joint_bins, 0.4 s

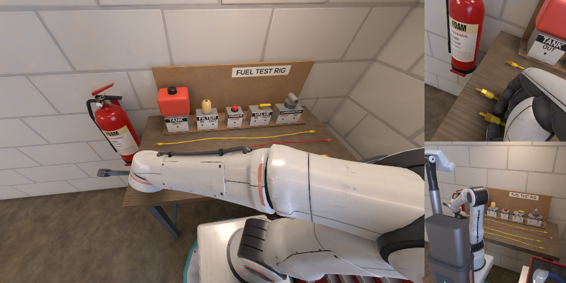R joints -58 -17 137 -48 43 83, 342 353 861, -6 30 -95, 99 -6 -8, 9, tips 24 45 155, 25 89 157, 9 62 106, -14 57 94, -31 55 85. Torso joints 341. Base. Camera 19 146 1408, 68 -9 -73, -14 -99 0

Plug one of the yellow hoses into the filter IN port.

128 128 128 128 128 128 3 128 129 128 129 125 128 128 128 128 128 128 128 128 128 128 128 128 128 128
